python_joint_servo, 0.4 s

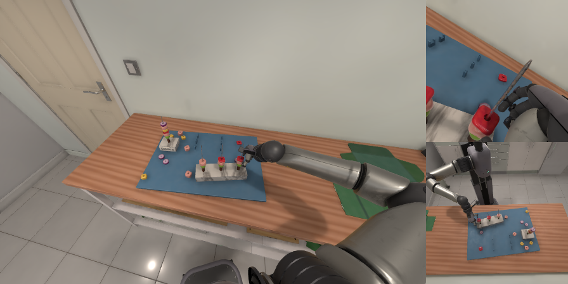R joints 127 80 42 123 61 50 -92, 478 -237 123, 8 38 -92, 89 -45 -11, 26, tips 13 13 91, 14 66 92, 6 37 61, -8 34 54. Torso joints 820. Base. Camera 130 -20 635, 68 -16 -72, -23 -97 0
arm.servo_j([2.217, 1.401, 0.737, 2.143, 1.069, 0.877, -1.604])
arm.gripper.move(0.026)
arm.move_thumb(0.013, 0.013, 0.091)
arm.move_index(0.014, 0.066, 0.092)
arm.move_middle(0.006, 0.037, 0.061)
arm.move_ring(-0.008, 0.034, 0.054)
torso.move(0.820)
base.move(0.000, 0.000, 0.000)

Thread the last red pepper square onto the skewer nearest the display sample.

arm.servo_j([2.205, 1.314, 0.738, 1.864, 1.275, 0.748, -1.850])
arm.move_thumb(0.014, 0.013, 0.091)
arm.move_middle(0.006, 0.037, 0.062)
arm.move_ring(-0.008, 0.034, 0.055)
